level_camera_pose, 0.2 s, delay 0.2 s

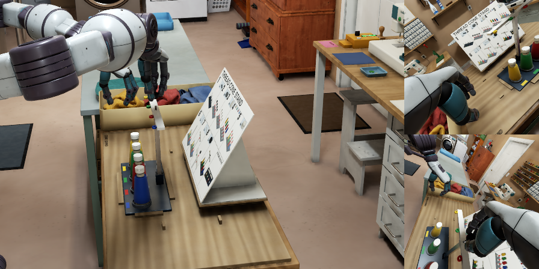R -152 643 1741, 0 100 1, 36 -1 93, 17, tips 22 37 154, 34 73 155, 9 75 154. L -307 785 2053, 1 100 -1, -100 1 6, 36, tips 22 -30 154, 34 -86 155, 9 -86 155. Base. Camera 971, -1 41 91, 100 2 0
R462661685500600501536499593017t500500500i500500500m500500500 L423696763501600499400501506036t500500500i500500500m500500500 B500500500

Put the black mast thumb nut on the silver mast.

R462663686500600501536499593002t501510498i499495498m500496498 L423696763500600499400500506036i500499500
